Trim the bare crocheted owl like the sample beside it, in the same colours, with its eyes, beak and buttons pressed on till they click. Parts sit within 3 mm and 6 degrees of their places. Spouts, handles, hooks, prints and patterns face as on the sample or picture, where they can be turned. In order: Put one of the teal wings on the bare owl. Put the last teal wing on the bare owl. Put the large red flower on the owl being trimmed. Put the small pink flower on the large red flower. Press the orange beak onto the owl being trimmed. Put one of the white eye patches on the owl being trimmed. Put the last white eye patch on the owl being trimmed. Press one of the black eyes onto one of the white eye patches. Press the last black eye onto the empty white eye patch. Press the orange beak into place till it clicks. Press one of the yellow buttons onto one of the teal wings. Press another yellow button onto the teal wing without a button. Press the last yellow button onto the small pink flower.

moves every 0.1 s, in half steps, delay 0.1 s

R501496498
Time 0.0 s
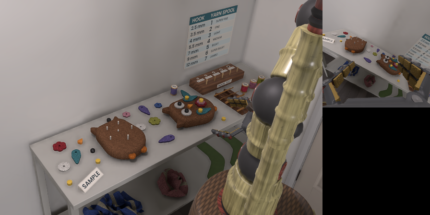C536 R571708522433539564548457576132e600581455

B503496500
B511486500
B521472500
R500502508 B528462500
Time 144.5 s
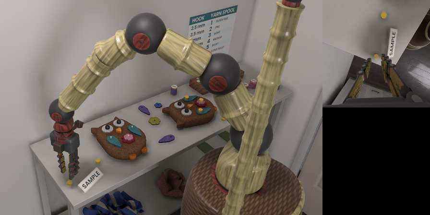C536 R431755488500600500591500459033e498606474

R504544501
R504552501
R504550501
R502536499
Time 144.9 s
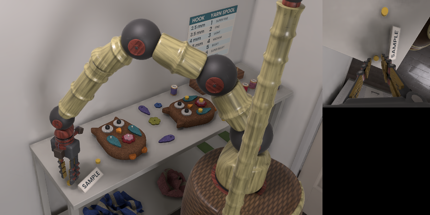C536 R431764488500600500591500459033e494613475

R502520499
R502504501
hold
hold
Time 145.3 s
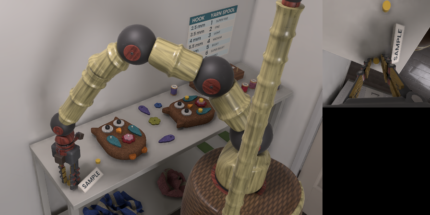C536 R431768488500600500591500459033e493615475

R504496501500500500467
R504494501
hold
hold
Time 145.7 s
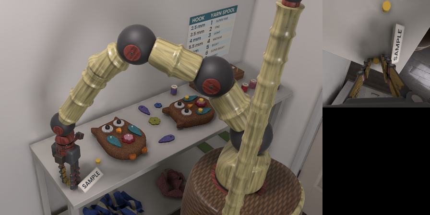C536 R431768488500600500591500459030e493615475

hold
R502494499
hold
hold
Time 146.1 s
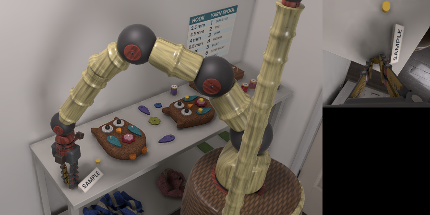C536 R431767488500600500591500459019e493614475

hold
R502488501
R502476501
R501456502
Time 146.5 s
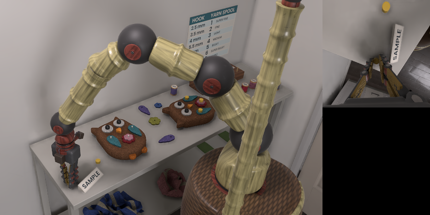C536 R431766488500600500591500459018e494613475

R505436504
R509416511
R517404520499500502500
R524406538503504511500
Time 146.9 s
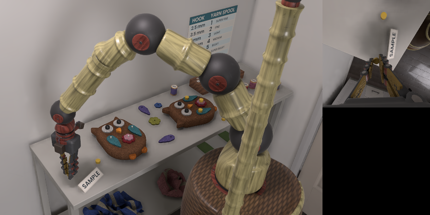C536 R432751490499600500591501459018e501603475

R536416554506508523500
R545436565508510529500
R548454572511512532500
R552472580512514529500
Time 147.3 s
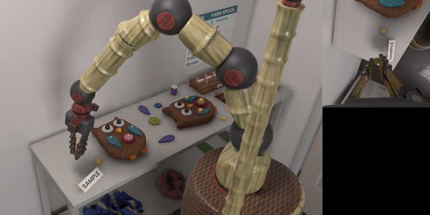C536 R440737502480598506586521454018e518590477

R556484585512516522500
R560492588503516503500
R560498586494516484500
R557502583488514471500
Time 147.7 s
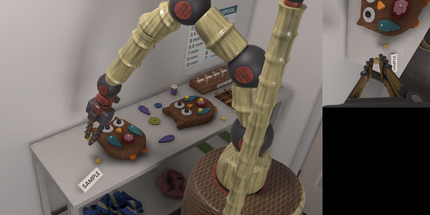C536 R451736519476596511580526446018e526587484

R553508576486512469500
R549510567486510471500
R544514557488508476500
R533518543492506483500
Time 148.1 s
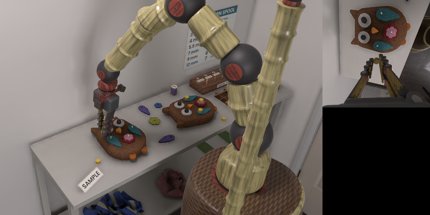C536 R461738533496600502579505438018e523591494

R523518528496504491500
R513514512
R507506504
R502500501500500500500
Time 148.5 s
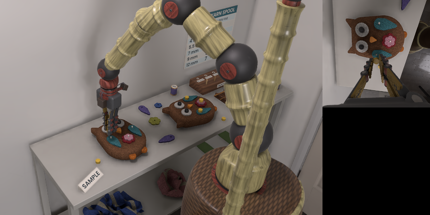C536 R464742537500600500578500437018e522594498

R502498501
hold
hold
hold
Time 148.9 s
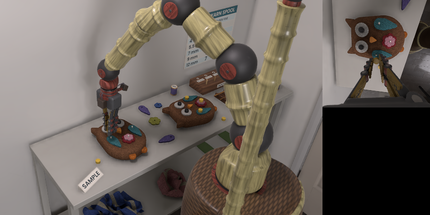C536 R464742537500600500578500437018e521594498

R504500501
R507508504
R510518507
R510526509
R507524506
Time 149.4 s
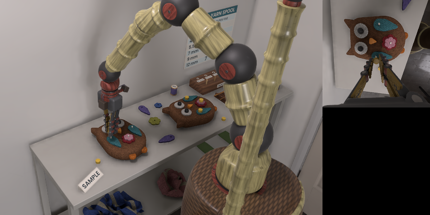C536 R465745538500600500578500437018e521595499

R505520504
R504516501
R502514499
R502510499
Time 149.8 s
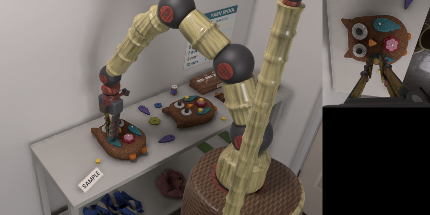C536 R465750539500600500578500437018e519598501

Re484508512
R504500501
hold
hold
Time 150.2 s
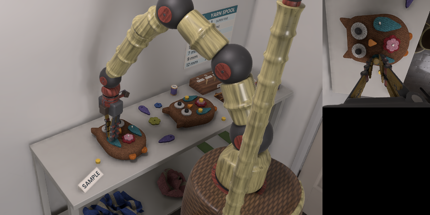C536 R465751539500600500578500437018e518599502

hold
R502500499
R502504499
R502506499
R504510499
hold
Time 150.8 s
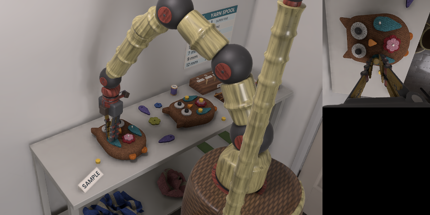C536 R465751539500600501578501437018e518599502

hold
R504504501
R504500501
R504494501
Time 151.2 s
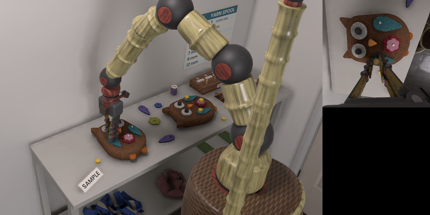C536 R465751539500600500578500437018e518599502

R504492501
R504490501
hold
hold
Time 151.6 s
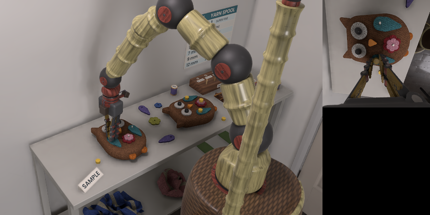C536 R465751539500600500578500437018e518599502

hold
R502496499500500500510
R502500499500500500509
hold
R502498501
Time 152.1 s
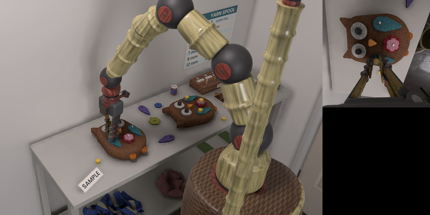C536 R465751539500600500578501437018e518599502

hold
hold
hold
hold
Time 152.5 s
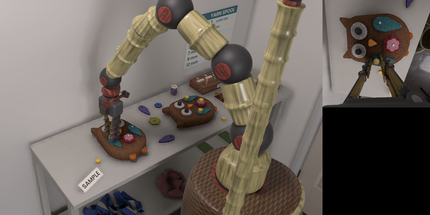C536 R465751539500600500578500437027e518599502

hold
R504488501500500500505
R502476499
R499458496
R494446484499500502500
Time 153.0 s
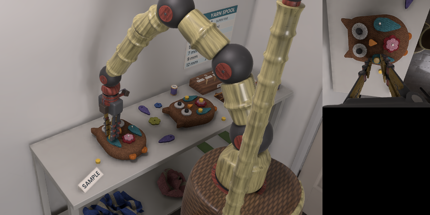C536 R465747538500600500578500437031e519597500

R480446461503500505500
R465460435504500507500
R457490421
R458520423498500499500
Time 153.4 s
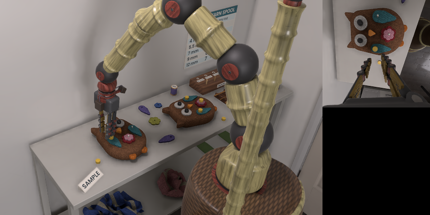C536 R458740527496600503577505437032e521591492

R471548443495500494500
R484558468495500494500
R498554487
R501538496498500499500
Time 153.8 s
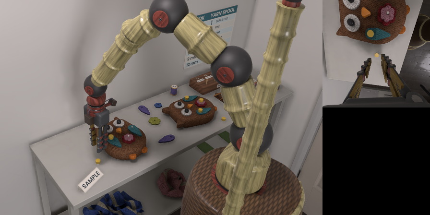C536 R454751519500600500578500437032e512599491

R502518499
R502508499
hold
hold
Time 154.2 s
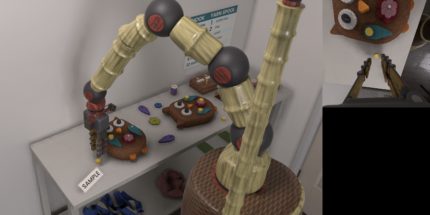C536 R454754519500600500578500437032e510601491

hold
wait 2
R502506499
R502518499
R502536499
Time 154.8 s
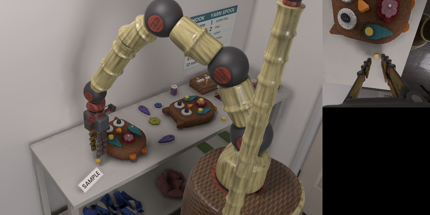C536 R454756518500600500578500437032e509602492

R502550501
R504552499
R504544499
R502526501
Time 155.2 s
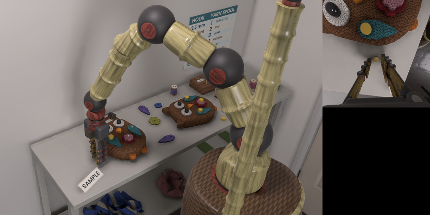C536 R453766519500600500578500437032e505609494

R504514499
hold
hold
R504498501500500500490
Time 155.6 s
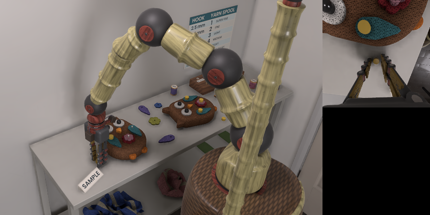C536 R454768518500600500578500437032e504610494

R503494503500500500490
R503494503500500500490
hold
R502494499500500500470
hold
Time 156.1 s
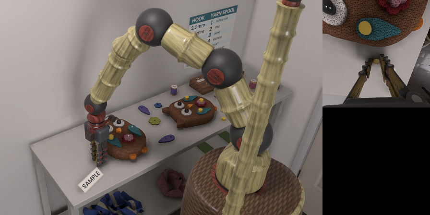C536 R454768519500600500578500437022e504610494

hold
hold
hold
hold
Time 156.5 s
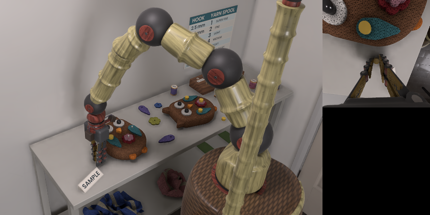C536 R454767519500600500578500437019e504610494

R504488501
R504478501
R502458501
R504440501
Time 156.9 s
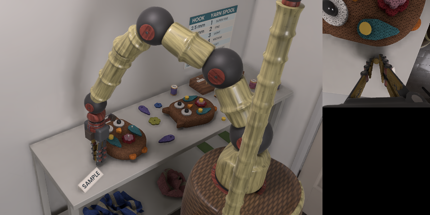C536 R454765519500600500578500437018e506607494

R508416509
R516406517499500502500
R525406535504504509500
R538416549509510517500
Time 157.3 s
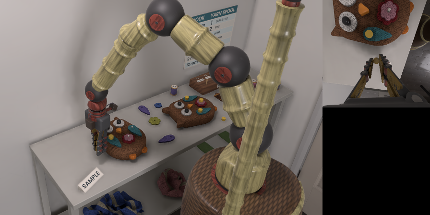C536 R455749521498600501578502437018e516595491

R548434562515514525500
R556454571517516526500
R562476579512516516500
R566490582503518503500
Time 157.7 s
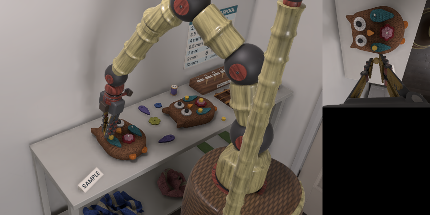C536 R464738532484598510571518432018e529587491

R564500581493518488500
R559504576485516479500
R554508566484514477500
R549512554485510481500
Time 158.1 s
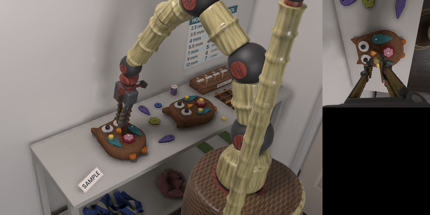C536 R477738549491599506562510422018e533589502

R537514538489506486500
R526516524494504492500
R513512512
R505506504
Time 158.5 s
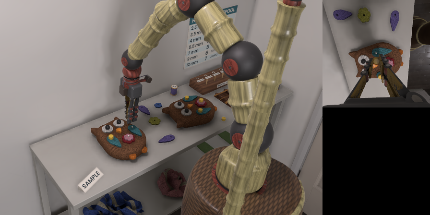C536 R484741557500600500559500419018e532593508

R500500500
hold
hold
hold
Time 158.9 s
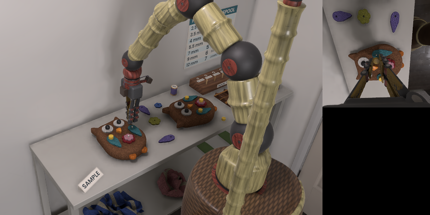C536 R484742557500600500559500419018e532593508

R504502501
R508508502
R512518503
R513524504
R512526503
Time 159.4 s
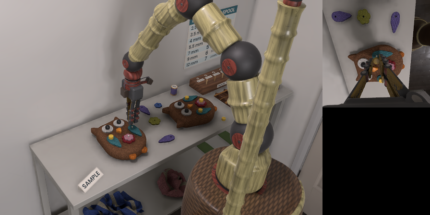C536 R485745558500600500559500419018e531595510

R506520502
R502516499
R502514499
R502510499
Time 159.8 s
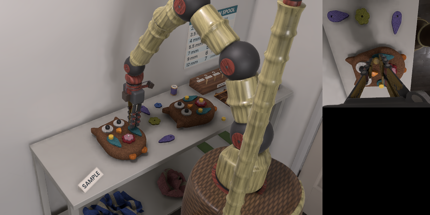C536 R486749558500600500559500419018e530597512

R502506499
hold
hold
R502502499
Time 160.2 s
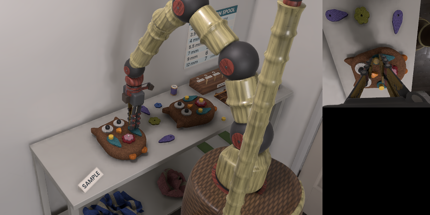C536 R486751558500600500559500419018e530598512

R502506499
R502508499
R502508499
hold
hold
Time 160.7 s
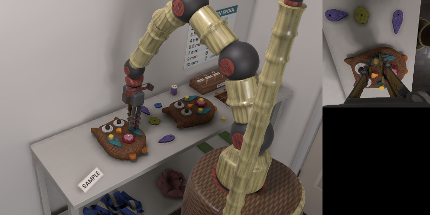C536 R486751558500600500559500419018e529598513

R504504499
R504500499
R504496499
R502492499
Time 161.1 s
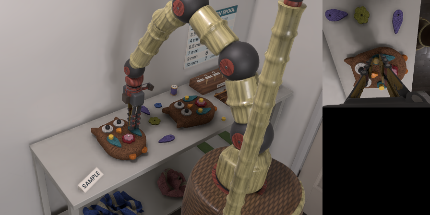C536 R486751558500600500559500419018e530598512

hold
hold
hold
R502494501500500500510
R502496501500500500508
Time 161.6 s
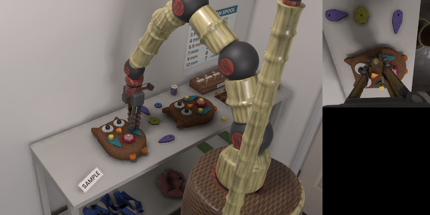C536 R486751558500600500559500419018e530598512

hold
hold
hold
R502498499
hold
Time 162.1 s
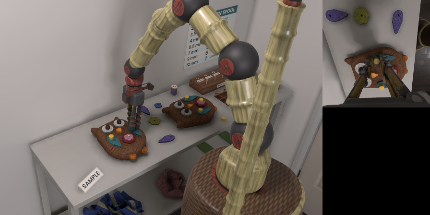C536 R486751559500600500559500419026e530598512

hold
hold
R502488499500500500506
R502476499
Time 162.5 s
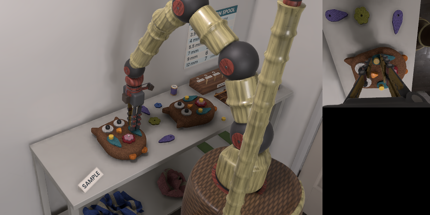C536 R486751558500600500559500419026e530598512

R510456503501500502500
R521442508503500503500
R546438520510498509500
R575444530519496514500
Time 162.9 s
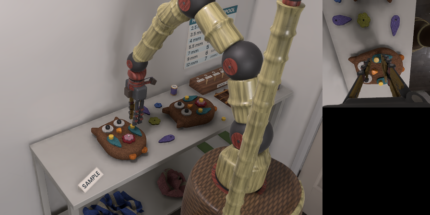C536 R490741560497600503559504419032e537591508

R595460538528496517500
R604472543533494516500
R606486544533494514500
R605492545533494510500
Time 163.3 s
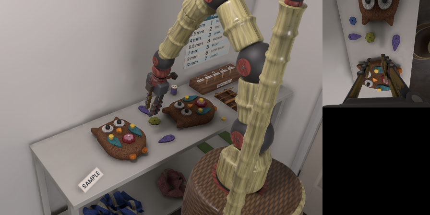C536 R510735569485596523560528425032e553583502

R608496544527496502500
R610496545521496494500
R612498545514494489500
R616500544508494488500
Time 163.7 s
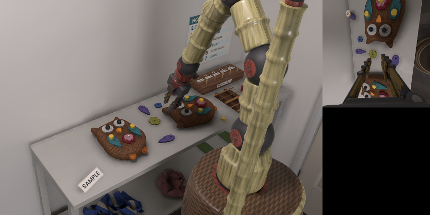C536 R531734577485592537563538433032e562581502

R618498545504494487500
R619496548504494487500e543506523
R619496548504494487500e545510517
R618496545501494488500e545514517
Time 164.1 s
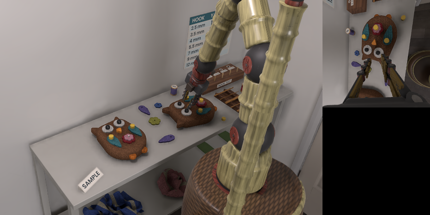C536 R553735586492592539570534436032e570582507

R619498543493494488500e545514526
R619500541481494486500e545518540
R615508540472494488500e543524560
R609518540465496490500e541536574
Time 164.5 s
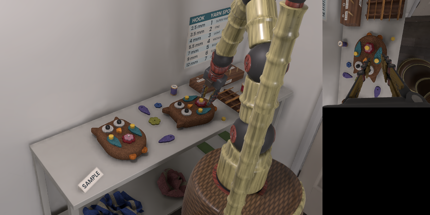C536 R576735595498596529575521437032e579585514

R600534536462496493500
R589548530464496496500
R567558520471496498500
R542562512480496498500
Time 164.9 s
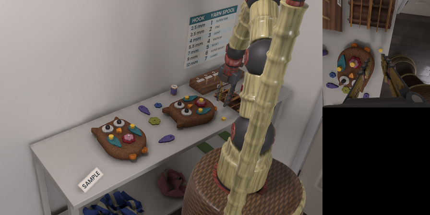C536 R594745602499600505577503436032e588596530

R522552504490498499500
R508538500
R503520497
R501510496
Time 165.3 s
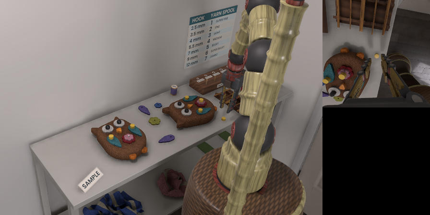C536 R597754603500600500578500437032e590603537

hold
hold
hold
hold
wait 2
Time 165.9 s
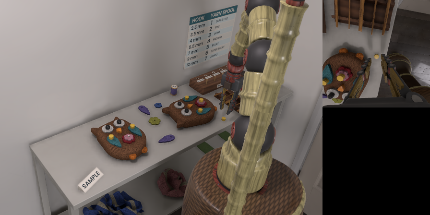C536 R597754603500600500578500437032e590604537

R497496495
hold
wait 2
R501506496
R500516494
